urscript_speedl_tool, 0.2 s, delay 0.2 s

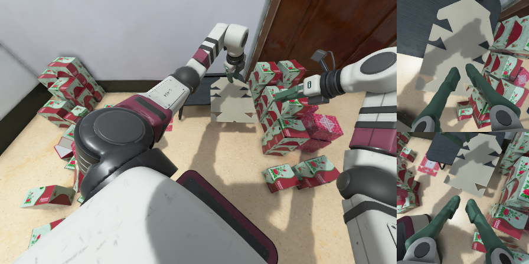R 290 317 353, -39 78 50, 92 34 18, 14. L 172 399 584, 19 94 29, 77 -32 54, 14. Camera 754, 0 84 55, 100 0 0

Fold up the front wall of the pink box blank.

speedl(in_tool([-0.048, 0.031, 0.072, 0.00, 0.00, 0.00]), a=5) # right
rq_move(220) # right
speedl(in_tool([-0.012, -0.032, 0.092, 0.00, 0.00, 0.00]), a=5) # left
rq_move(219) # left
